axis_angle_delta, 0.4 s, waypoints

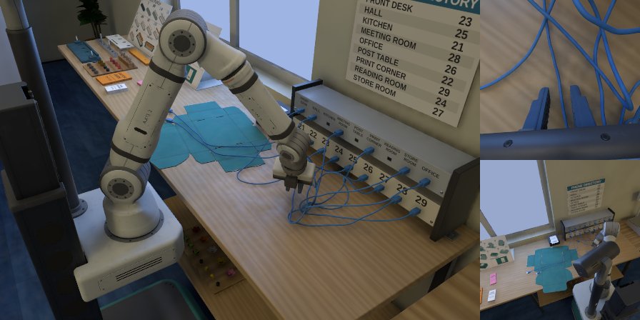R 502 -164 29, 32 28 -91, 64 -77 -1, 25. Base. Camera -147 -878 745, 45 71 -55, 84 -54 0

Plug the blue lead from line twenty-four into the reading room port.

position: 0.4 0.4 -1.1; rotation: -0.07 -0.03 1.00 0.3
base: 0.0 0.0 0.0
